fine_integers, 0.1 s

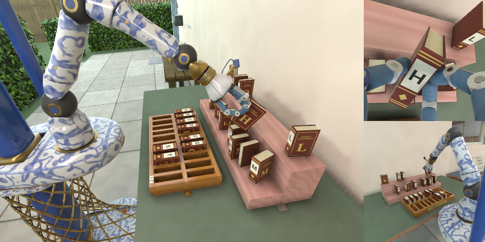R 687 -151 1112, 71 -25 -66, -34 -94 -1, 18, tips 0 -25 146, 6 11 141, -6 11 141. Base. Camera 430 -666 1430, 8 83 -55, 99 -14 -7
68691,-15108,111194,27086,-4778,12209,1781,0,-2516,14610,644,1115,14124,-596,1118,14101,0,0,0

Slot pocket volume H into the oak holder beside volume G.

64246,-14441,110546,29003,-5044,8443,291,0,-212,13567,-460,-259,13239,473,-256,13205,-4,-3,1
